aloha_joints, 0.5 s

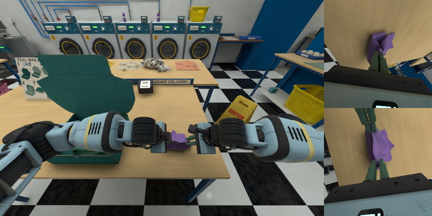R joints 98 52 -88 128 -123 59 -13, 455 -122 71, 37 40 -84, 92 0 40, 10. L joints 96 24 -85 117 -130 73 -1, 458 -25 71, 37 -37 -85, 92 0 40, 3. Torso joints 419. Base. Head 0 42. Camera 191 0 513, 74 0 -67, 0 -100 0
[1.676, 0.418, -1.483, 2.038, -2.271, 1.279, -0.020, 0.02, 1.714, 0.913, -1.533, 2.241, -2.144, 1.030, -0.233, 0.09, 0.419, 0.000, 0.000, 0.000, -0.001, 0.734]

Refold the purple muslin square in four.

[1.637, 0.422, -1.532, 2.082, -2.317, 1.273, 0.040, 0.00, 1.651, 0.925, -1.557, 2.282, -2.205, 1.026, -0.189, 0.01, 0.419, 0.000, 0.000, 0.000, -0.002, 0.733]
